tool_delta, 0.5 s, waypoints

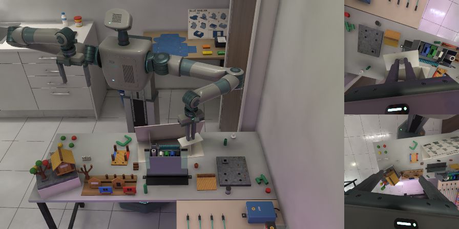R -517 907 1391, 0 100 0, 97 0 -26, 128. L 74 1178 1244, 0 100 1, -91 0 -41, 19. Base. Camera 1491, -1 63 77, 100 2 0

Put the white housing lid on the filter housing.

R500500500500500500500 L526615503500500541481 B500500500
